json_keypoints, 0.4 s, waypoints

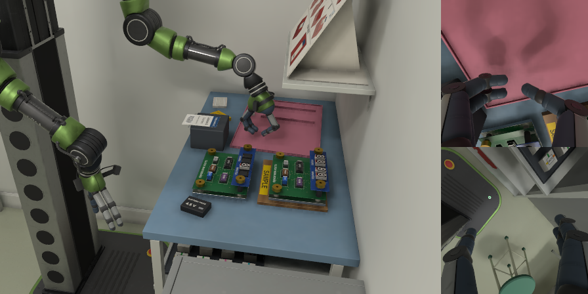R 147 -205 731, 26 -13 -96, 70 -65 28, 126, tips 0 -75 146, 12 74 147, -12 74 147. L 547 166 831, -1 0 -100, 89 -45 -1, 20, tips 0 19 129, 12 -18 130, -12 -18 130. Base. Camera 600 -1062 1503, -13 85 -51, 99 15 2
{"right": {"points": [116.4, -189.4, 845.9, 95.8, -157.6, 710.6, 198.8, -252.9, 751.4], "thumb": [0.0, -74.9, 145.6], "index": [11.5, 73.7, 146.7], "middle": [-11.5, 73.7, 146.7]}, "left": {"points": [548.5, 166.4, 951.2, 565.3, 157.4, 831.1, 529.5, 175.4, 831.4], "thumb": [0.0, 19.0, 128.9], "index": [11.5, -18.2, 130.4], "middle": [-11.5, -18.0, 130.2]}, "base": [0.0, 0.0, 0.000]}

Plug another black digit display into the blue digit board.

{"right": {"points": [116.4, -188.9, 836.6, 95.8, -157.0, 701.3, 198.7, -252.4, 742.1], "index": [11.5, 73.6, 146.7], "middle": [-11.5, 73.6, 146.7]}, "left": {"points": [548.3, 167.2, 942.2, 565.0, 158.0, 822.0, 529.3, 176.0, 822.3], "thumb": [0.0, 19.2, 129.0], "index": [11.5, -18.3, 130.3], "middle": [-11.5, -18.4, 130.2]}, "base": [0.0, 0.5, 0.000]}
